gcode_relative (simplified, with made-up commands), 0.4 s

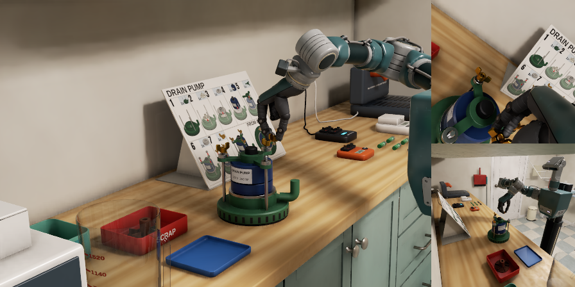R 490 -37 196, 0 0 -100, 100 -4 0, 9, tips 15 33 124, 24 55 126, 6 58 125, -10 42 59, -22 41 54. Camera -275 1090 523, 62 -74 -25, -77 -63 -3

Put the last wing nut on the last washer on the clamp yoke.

G91 G1 X-12.3 Y45.5 Z-10.8 A-0.2 B-0.1 C1.8 S0.0
M100 (thumb) -0.5 1.8 -0.8
M100 (index) -0.3 -1.9 0.0
M100 (middle) 0.0 -0.9 0.0
M100 (ring) 0.5 0.5 -0.9
M100 (little) -0.6 0.3 -1.1
